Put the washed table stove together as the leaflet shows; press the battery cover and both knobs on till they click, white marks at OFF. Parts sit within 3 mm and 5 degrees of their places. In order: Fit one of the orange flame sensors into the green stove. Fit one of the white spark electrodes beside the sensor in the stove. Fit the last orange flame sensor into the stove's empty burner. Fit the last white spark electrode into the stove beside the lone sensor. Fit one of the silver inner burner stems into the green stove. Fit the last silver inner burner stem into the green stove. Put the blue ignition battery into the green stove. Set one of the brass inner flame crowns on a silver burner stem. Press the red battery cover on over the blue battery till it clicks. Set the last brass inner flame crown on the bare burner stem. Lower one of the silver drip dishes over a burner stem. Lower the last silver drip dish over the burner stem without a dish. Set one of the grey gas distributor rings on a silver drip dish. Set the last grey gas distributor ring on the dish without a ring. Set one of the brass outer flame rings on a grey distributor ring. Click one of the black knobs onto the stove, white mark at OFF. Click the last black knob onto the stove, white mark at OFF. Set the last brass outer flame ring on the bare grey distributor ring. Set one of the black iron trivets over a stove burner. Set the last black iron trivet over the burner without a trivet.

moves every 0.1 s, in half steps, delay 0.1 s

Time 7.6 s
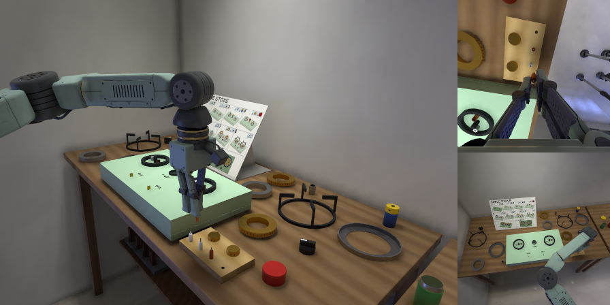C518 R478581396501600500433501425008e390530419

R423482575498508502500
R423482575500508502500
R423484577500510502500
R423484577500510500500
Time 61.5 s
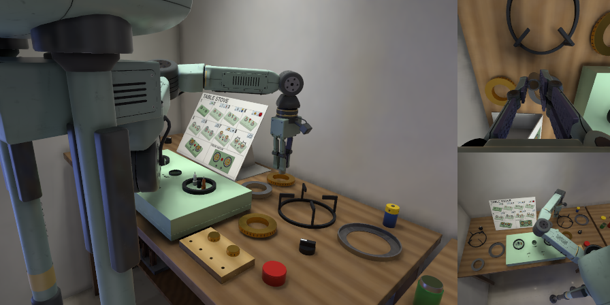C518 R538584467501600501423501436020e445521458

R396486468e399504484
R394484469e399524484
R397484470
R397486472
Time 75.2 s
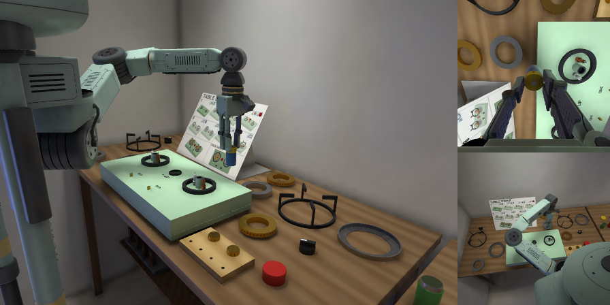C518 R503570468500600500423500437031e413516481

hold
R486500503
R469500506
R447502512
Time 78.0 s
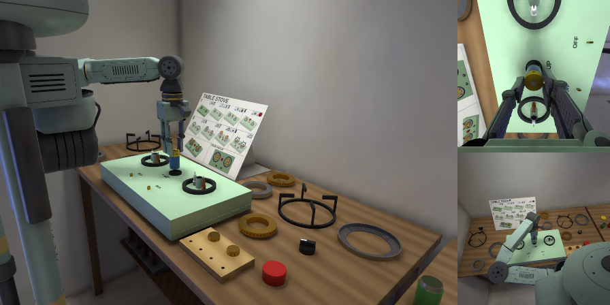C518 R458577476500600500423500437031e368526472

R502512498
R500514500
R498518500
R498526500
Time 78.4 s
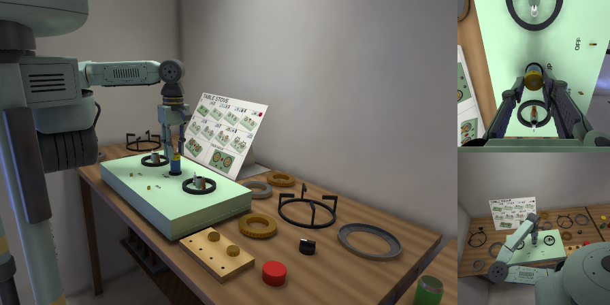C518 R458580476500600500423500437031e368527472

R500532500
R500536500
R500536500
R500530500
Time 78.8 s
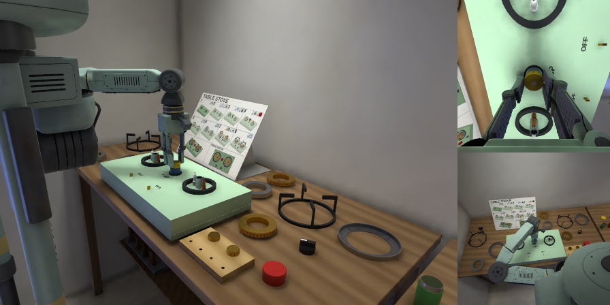C518 R458588476500600500423500437031e368531473

R500522500
R500514500
R500510500
hold
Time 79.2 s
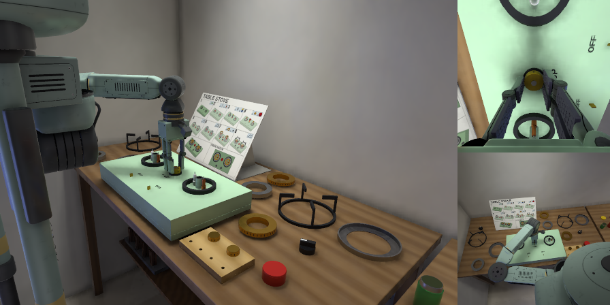C518 R458591476500600500423500437031e368532473

R500500500
hold
hold
R500500500500500500512
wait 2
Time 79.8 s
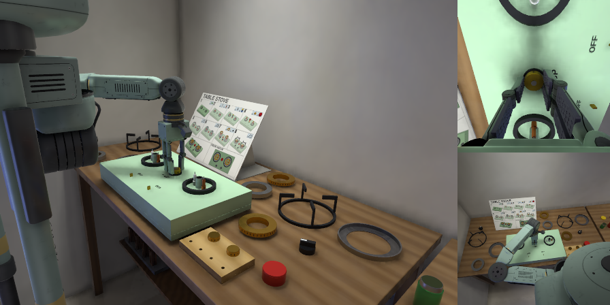C518 R458592476500600500423500437035e368532473

hold
hold
hold
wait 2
R500482500
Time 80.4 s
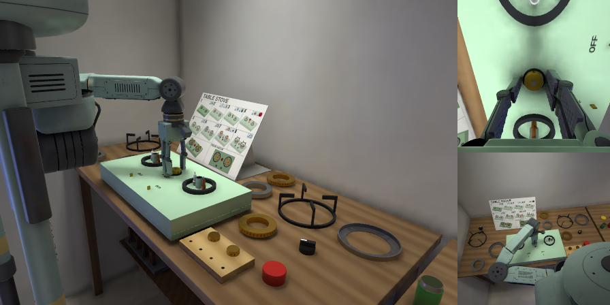C518 R458592476500600500423500437043e368532473

R502464498
R509450482
R520444464
R533452437
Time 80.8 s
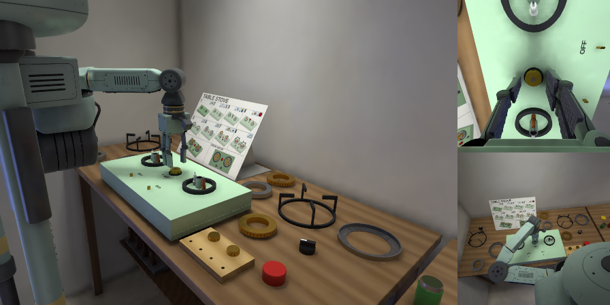C518 R459584473500600500423500437043e368529473

R545468414
R553486401
R552496399
R554502396e593492531
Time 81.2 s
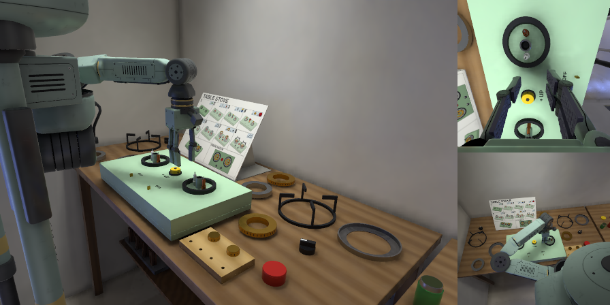C518 R470578453500600501423500437043e383519477

R554504398e601498530
R553506401e613506526
R553504401e620508520
R554506398e628500509
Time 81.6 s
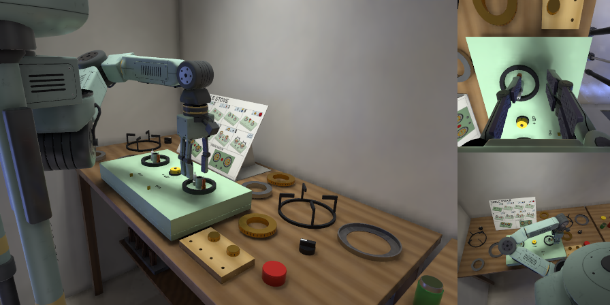C518 R481579431500600501423500437043e407520482

R554506398e634508499
R553506401e632504488
R554510398e634512479
R553518401e635520469
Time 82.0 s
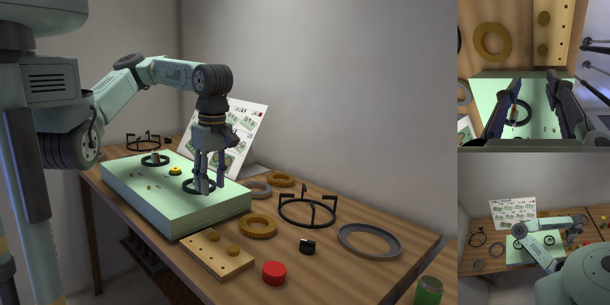C518 R491580413500600501423500436043e428520481

R551530405e623518461
R544546419
R535560435
R523564457
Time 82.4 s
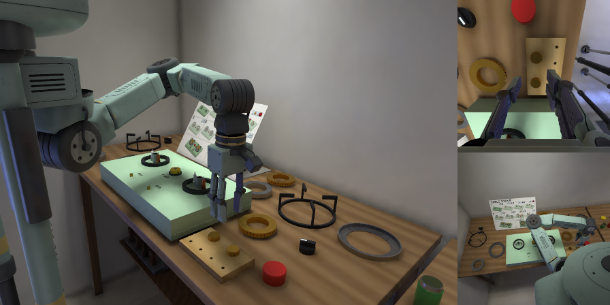C518 R501588394499600501423500437043e454522473

R512556479
R505538493
R502520500
R502508502
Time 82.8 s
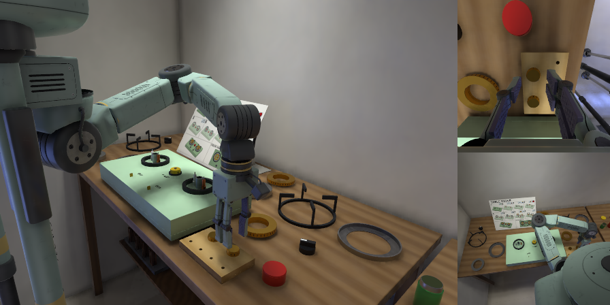C518 R503598390500600500423500436043e463526470

hold
hold
hold
R498514500
R498526500
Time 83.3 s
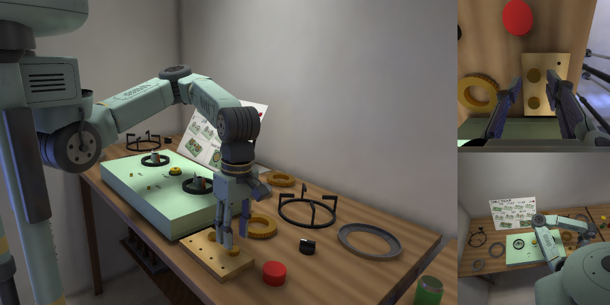C518 R503598390500600500423500437043e463526470

R500522500
R500510500
R500512500
R500520500
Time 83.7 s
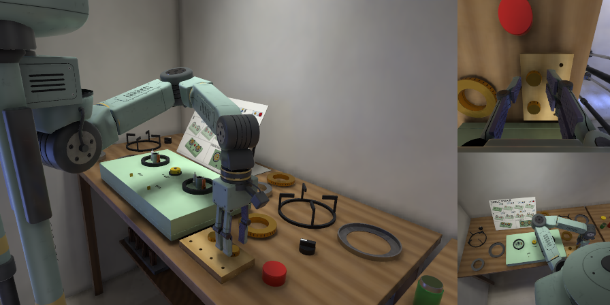C518 R503602390500600500423500437043e464528470

R500518500
R500510500
R500504500
hold
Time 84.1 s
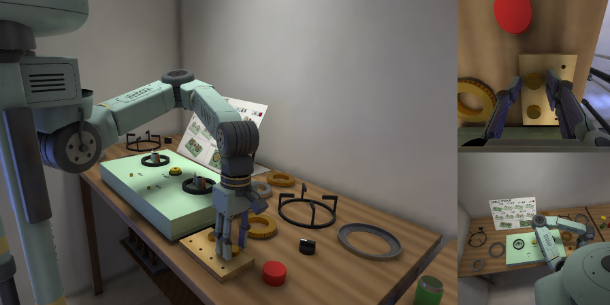C518 R503606390500600500423500437043e464530470

hold
hold
R500500500500500500460
R500500500500500500460
R500500500500500500460
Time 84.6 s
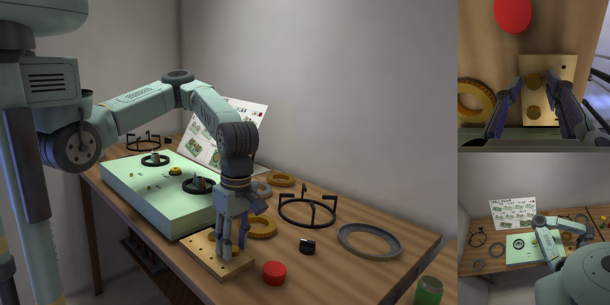C518 R503606390500600500423500437039e464530470

R500500500500500500464
hold
hold
R500492500
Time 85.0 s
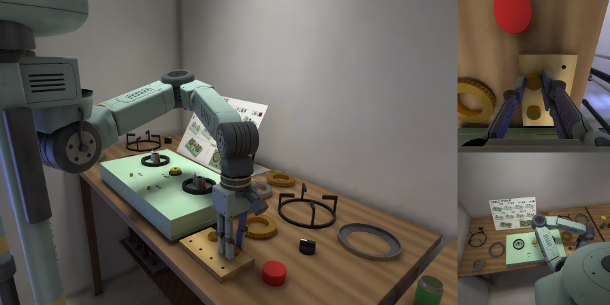C518 R503606390500600500423500437028e464530470

R500476500
R499456504
R496440509
R492428522
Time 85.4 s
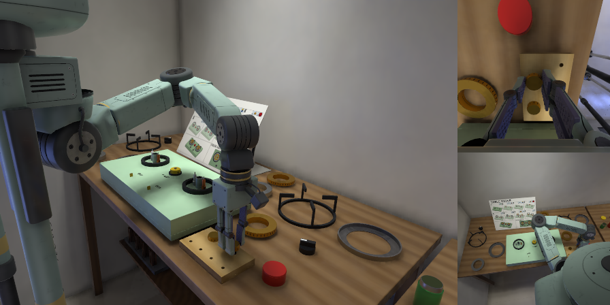C518 R503601390500600500423500437028e463527470

R485422539
R476428559
R468440577e412496541
R462458589
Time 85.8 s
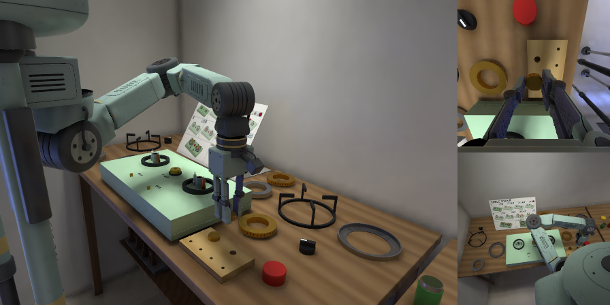C518 R499584400501600500423500437028e447522477

R461474595
R461486597
R459492599
R459494597
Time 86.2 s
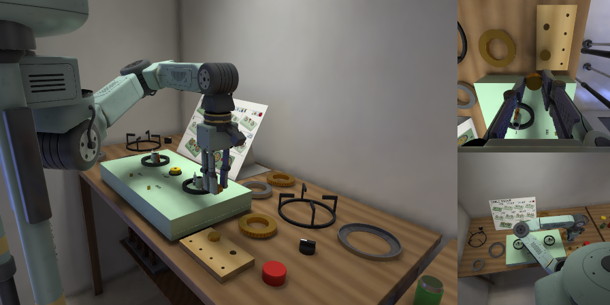C518 R491578419500600499423500437028e425526484

R459494599
R461496597
R462500592e408510497
R466502582502498502500e419490489
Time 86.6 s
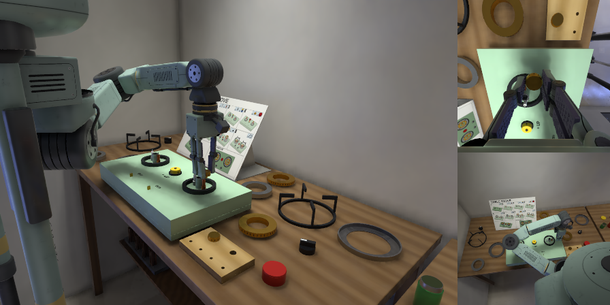C518 R484577437501600499423500437028e409531486

R474506566e437494489
R483508542e462506495
R492508522e483504497
R498506509
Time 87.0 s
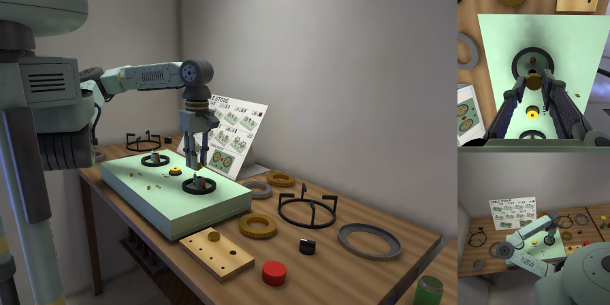C518 R478579451500600500423500436028e395531484

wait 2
R500500500
hold
R502502498
R506506491
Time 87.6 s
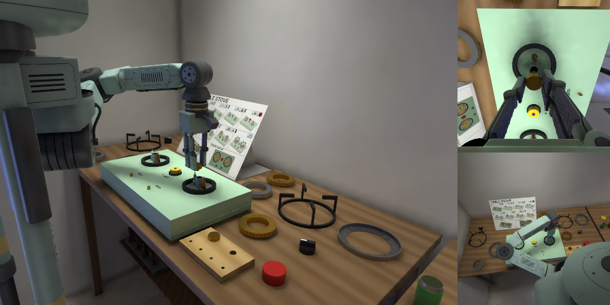C518 R478579452500600500423500436028e395531484

R510510488
R508510490
R503510495
R502512498
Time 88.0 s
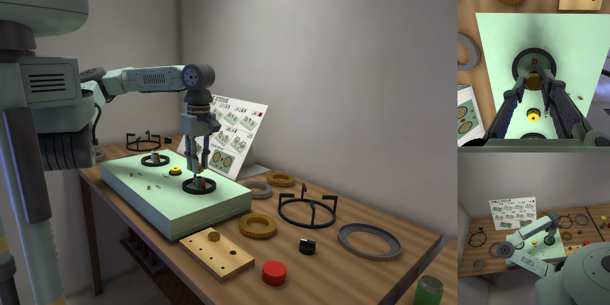C518 R479581450500600500423500436028e397531485

R500514500
R500514500
R500512500
R500508500
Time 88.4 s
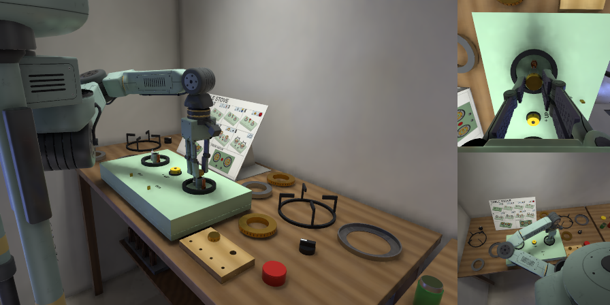C518 R479584450500600500423500436028e397533485

R500508500
R500506500
R500504500
R500502500
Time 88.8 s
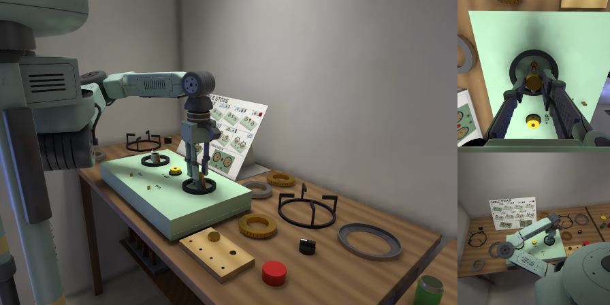C518 R479585450500600500423500436028e397533485

hold
hold
R500500500500500500512
hold
hold
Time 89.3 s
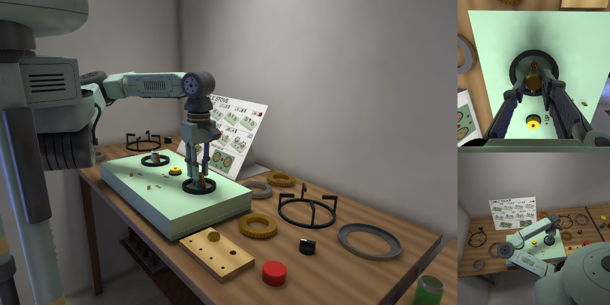C518 R479586450500600500423500436031e397534485

hold
hold
hold
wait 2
R500486500500500500525
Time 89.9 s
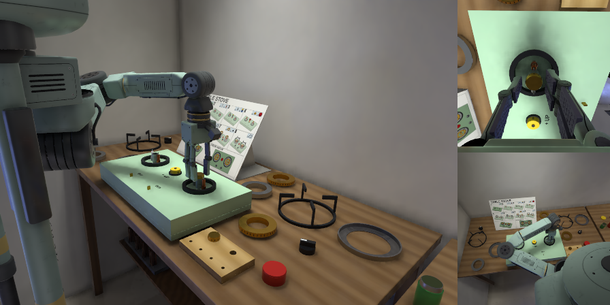C518 R479586450500600500423500436040e397533485

R503472495
R515472473
R531484447
R544498429
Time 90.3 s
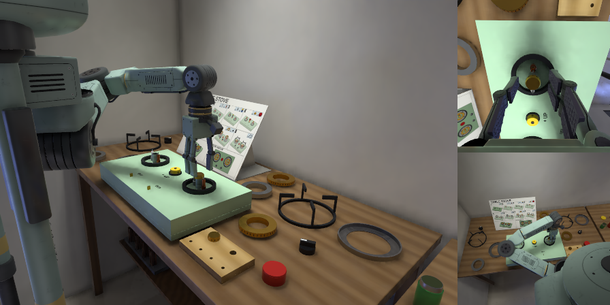C518 R481581446500600500423500436055e399531485

R551508415
R553514411
R553516411498500498500
R553518411
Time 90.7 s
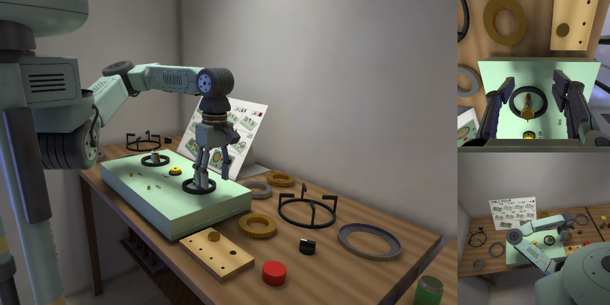C518 R494583426500600501423500436065e424525484

R553518413
R553518413
R553518411
R553516413
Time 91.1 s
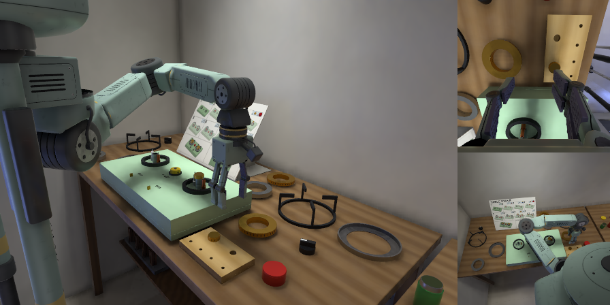C518 R503587410499600500423500436065e441522479

R553518411
R553520413
R553522413
R552524417
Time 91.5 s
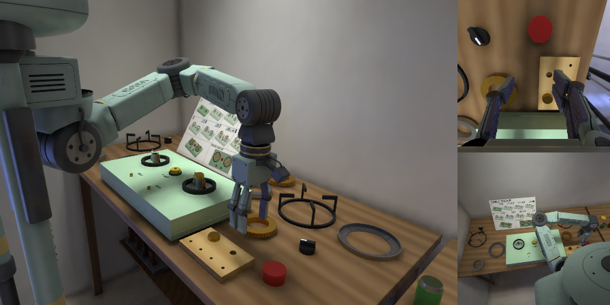C518 R514591392499600500423500436065e463522468

R547530422e575522441
R536532440
R525532461
R514524479
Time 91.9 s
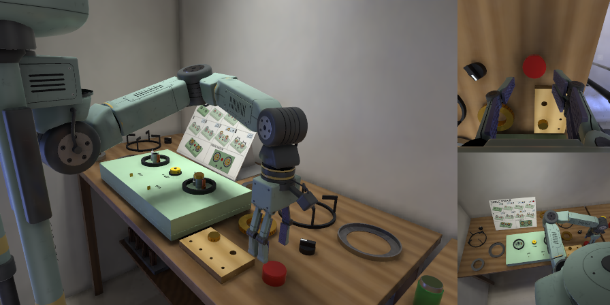C518 R523597377500600500423500436065e478525456

R505514493
hold
hold
R500500500
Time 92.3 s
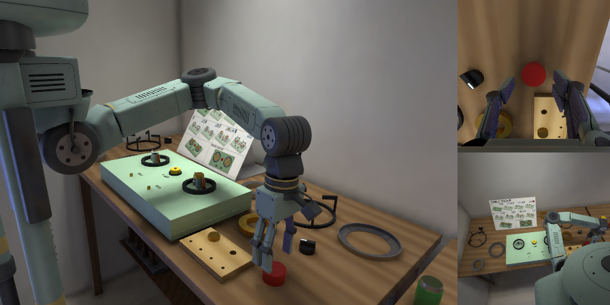C518 R524600375500600500423500436065e481527454

hold
R500504500
R502514500
R502524500
R502528500
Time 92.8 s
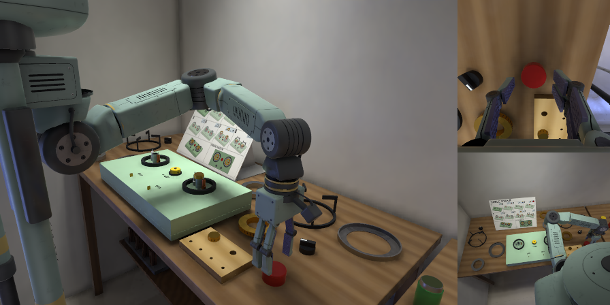C518 R524602375500600500423500436065e481528454

R500524500
R500524498
R500524498
R500518500
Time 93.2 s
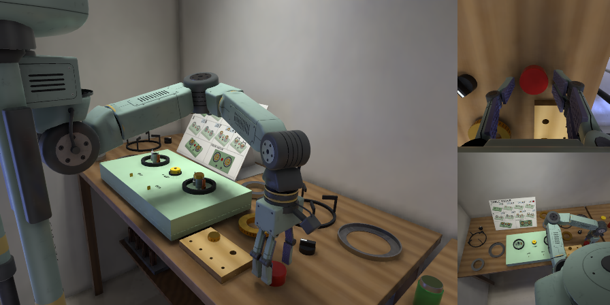C518 R524607375500600500423500436065e482530454

R500510502
R500504500
R500502500
hold
